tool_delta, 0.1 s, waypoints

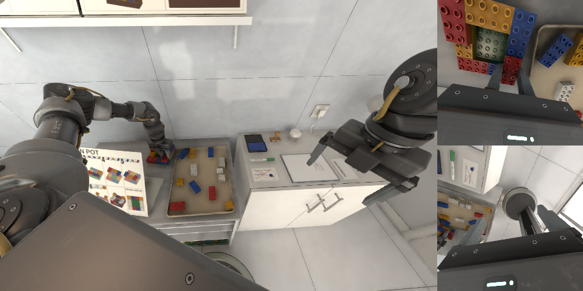R 263 283 168, 0 100 0, 60 0 -80, 110. L -299 638 521, 0 100 0, 99 0 -14, 30. Base. Camera 687, 0 73 69, 100 0 0

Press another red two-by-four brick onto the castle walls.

R501500500501500499500 L500500508500500499489
